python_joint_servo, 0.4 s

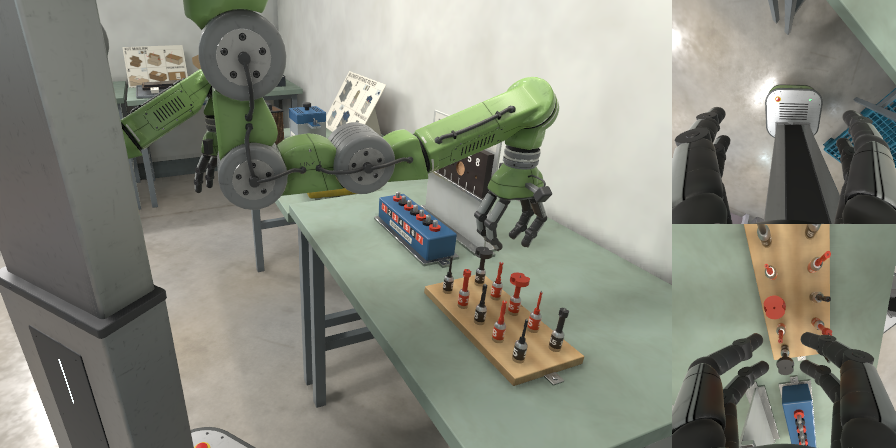R joints 45 0 79 30 125 141 -54, 414 -533 164, 0 0 -100, -70 72 0, 41, tips 18 -31 146, 18 27 146, -18 27 146, -18 -27 146. L joints -27 -66 96 86 112 158 -132, 307 83 167, 0 0 -100, 0 -100 0, 126, tips 18 74 147, 18 -74 147, -18 -74 147, -18 74 147. Torso joints 747. Base. Camera -438 -663 588, 77 46 -44, 52 -86 0
right.servo_j([0.788, 0.004, 1.382, 0.523, 2.183, 2.464, -0.949])
right.gripper.move(0.041)
right.move_thumb(0.018, -0.031, 0.146)
right.move_index(0.018, 0.027, 0.146)
right.move_middle(-0.018, 0.027, 0.146)
right.move_ring(-0.018, -0.027, 0.146)
left.servo_j([-0.468, -1.143, 1.674, 1.499, 1.948, 2.750, -2.296])
left.gripper.move(0.126)
left.move_thumb(0.018, 0.074, 0.147)
left.move_index(0.018, -0.074, 0.147)
left.move_middle(-0.018, -0.074, 0.147)
left.move_ring(-0.018, 0.074, 0.147)
torso.move(0.747)
base.move(0.000, 0.000, 0.000)

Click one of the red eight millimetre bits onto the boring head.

right.servo_j([0.792, 0.033, 1.374, 0.487, 2.212, 2.435, -1.074])
right.gripper.move(0.045)
right.move_thumb(0.018, -0.031, 0.147)
right.move_index(0.018, 0.030, 0.147)
right.move_middle(-0.018, 0.030, 0.147)
right.move_ring(-0.018, -0.030, 0.147)
base.move(0.000, 0.000, -0.001)
